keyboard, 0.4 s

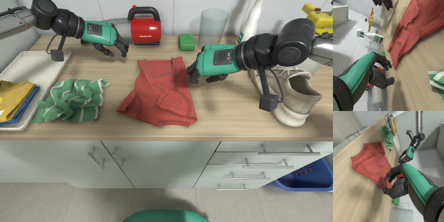R 105 311 351, -1 85 52, -99 -7 10, 21, tips 15 29 125, 24 65 125, 6 64 126, -10 40 66, -22 39 59. L -178 333 513, 13 87 48, -99 15 0, 28, tips 14 -25 124, 24 -69 125, 7 -68 125, -10 -40 66, -22 -39 59. Base. Head 0 46. Camera 1291, 0 80 60, 100 0 0

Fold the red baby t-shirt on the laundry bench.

R> a35 f4 s6 j2 x7 thumb 0 5 -1 index -1 -2 0 middle 0 -2 -1 L> d19 f5 w9 q1 thumb 0 1 0 middle -1 -1 0
